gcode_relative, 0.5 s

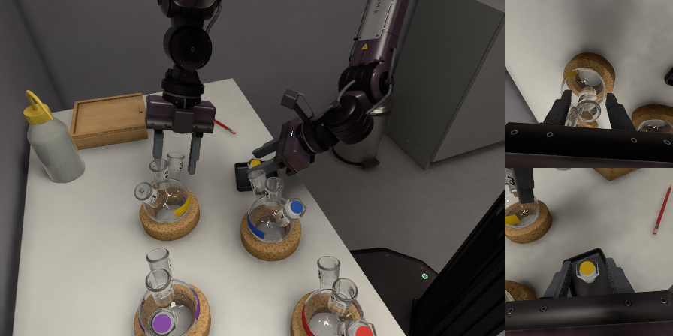R 431 100 48, 75 16 -65, 20 -98 0, 48. L 541 221 103, 0 42 -91, -77 -58 -27, 50. Camera 237 575 542, 28 -65 -70, -92 -40 1

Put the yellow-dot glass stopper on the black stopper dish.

T1 G91 G1 X-1.0 Y-0.3 Z16.2 A0.0 B0.0 C0.0 S49.7
T2 G91 G1 X-0.6 Y-5.8 Z14.2
